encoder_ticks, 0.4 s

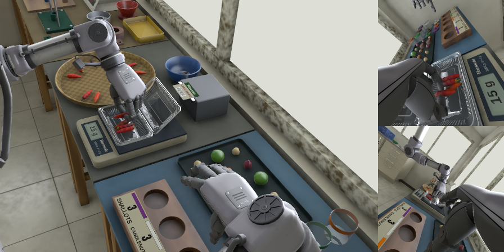R joints -5 25 117 91 -87 -67, 351 -158 887, 0 50 -87, 0 87 50, 96, tips 15 -12 123, 26 105 124, 5 106 125, -16 106 122, -40 102 103. L joints -10 21 116 53 -86 -59, 354 251 791, 0 0 -100, -33 95 0, 1, tips 15 -34 108, 22 -56 110, 5 -45 64, -12 -42 58, -28 -39 53. Torso joints 468. Base. Camera 108 -492 1432, 39 65 -65, 88 -47 6
1997,2336,3377,3089,1054,1282,96,15,-12,123,26,105,124,5,106,125,-16,106,122,-40,102,103,1933,2282,3372,2652,1073,1380,1,15,-34,108,22,-56,110,5,-45,64,-12,-42,58,-28,-39,53,468,0,0,2048

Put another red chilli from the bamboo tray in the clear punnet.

1996,2336,3378,3089,1054,1282,96,15,-12,123,26,105,124,5,106,125,-16,106,122,-40,102,103,1932,2278,3362,2649,1078,1370,6,15,-30,108,22,-60,110,5,-45,64,-12,-40,58,-27,-39,53,468,0,0,2048
